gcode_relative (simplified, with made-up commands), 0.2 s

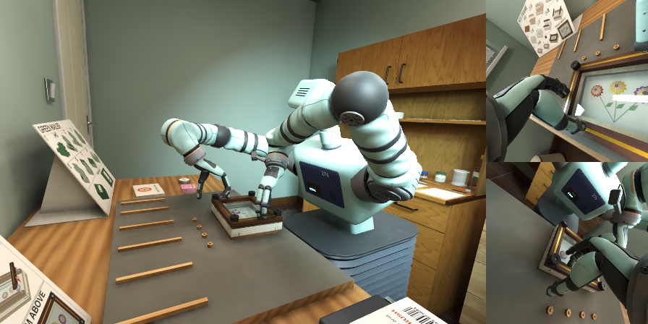R 532 -38 900, 0 0 -100, -95 33 0, 57, tips 12 -1 105, 16 82 106, 4 55 98. L 432 88 894, 1 1 -100, -68 -73 -1, 60, tips 12 -3 104, 20 -75 105, 5 -75 105. Base. Camera 749 594 1131, -43 -88 -19, -90 43 5

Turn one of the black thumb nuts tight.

T1 G91 G1 X0.0 Y0.0 Z0.0 A0.0 B0.0 C0.0 S80.6
T1 M100 (thumb) 0.0 -1.3 -0.7
T1 M100 (index) 1.1 1.7 -0.8
T1 M100 (middle) 0.4 7.4 -1.0
T2 G91 G1 X0.0 Y0.0 Z0.0 A0.0 B0.0 C0.0 S59.9
